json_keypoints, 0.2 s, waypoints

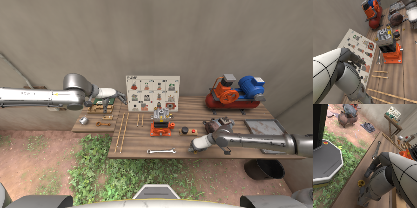R 390 -258 14, 0 -1 -100, -6 100 -1, 15, tips 16 29 122, 18 73 123, 7 47 80, -11 44 71. L 548 234 280, 0 0 -100, -62 79 0, 104, tips 9 10 133, 25 -111 135, 7 -113 136, -11 -113 132. Base. Head 0 49. Camera 133 0 781, 66 0 -75, 0 -100 0
{"right": {"points": [389.5, -257.4, 134.4, 390.7, -275.8, 14.6, 388.6, -240.7, 14.3], "thumb": [16.1, 28.7, 122.0], "index": [17.9, 73.0, 123.2], "middle": [6.5, 47.1, 79.9], "ring": [-10.7, 43.8, 71.2]}, "left": {"points": [548.0, 233.9, 399.8, 510.0, 282.6, 279.8, 586.5, 185.4, 279.8], "thumb": [8.7, 10.1, 133.0], "index": [24.7, -111.2, 135.3], "middle": [6.7, -112.7, 135.6], "ring": [-11.3, -113.0, 131.6]}, "base": [0.0, 0.0, 0.000], "head": [0.001, 0.850]}

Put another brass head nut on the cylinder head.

{"right": {"points": [388.3, -257.6, 124.6, 389.6, -276.4, 4.8, 387.4, -240.8, 4.5], "thumb": [15.4, 28.6, 122.0], "index": [17.9, 72.9, 123.1], "middle": [6.4, 47.2, 79.3], "ring": [-10.7, 43.8, 71.3]}, "left": {"points": [547.8, 234.0, 399.9, 509.9, 282.4, 279.8, 586.1, 185.6, 280.0], "thumb": [9.2, 9.5, 133.1], "index": [24.7, -112.2, 135.2], "middle": [6.6, -112.6, 135.8], "ring": [-11.3, -113.2, 131.5]}}
